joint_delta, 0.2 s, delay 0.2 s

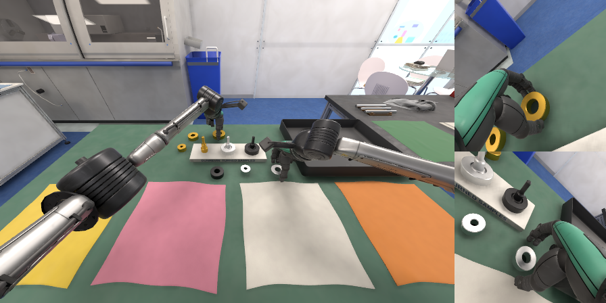R joints 86 59 -78 121 -132 75 -115, 533 -172 21, 0 0 -100, 100 -1 0, 67, tips 15 6 124, 23 87 126, 6 88 126, -10 40 66, -22 39 60. L joints 84 3 -54 46 31 -69 35, 747 36 19, 0 1 -100, -100 0 0, 48, tips 15 -14 124, 24 -78 125, 6 -78 125, -9 -40 59, -21 -40 54. Torso joints 167. Base. Head 0 28. Camera 191 0 395, 75 0 -66, 0 -100 0

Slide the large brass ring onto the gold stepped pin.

R500500500501500500501501t500499500i500500500m500500500r500500500l500500499 L520500510509506473493486t502478496i499512498m500512497r500499498l500500498 B500500500
